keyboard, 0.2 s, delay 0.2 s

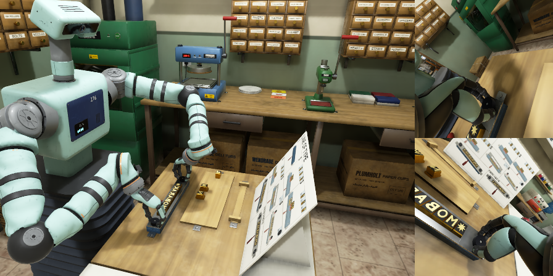R -159 595 713, 0 100 1, 91 0 -42, 20, tips 14 26 104, 21 58 105, 6 59 105. L -87 595 961, -1 100 0, 78 1 -62, 20, tips 13 -25 104, 20 -58 105, 5 -57 105. Base. Camera 631, 1 40 92, 100 -1 0

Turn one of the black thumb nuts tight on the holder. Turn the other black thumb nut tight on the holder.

R> x15 L> a1 f1 x15
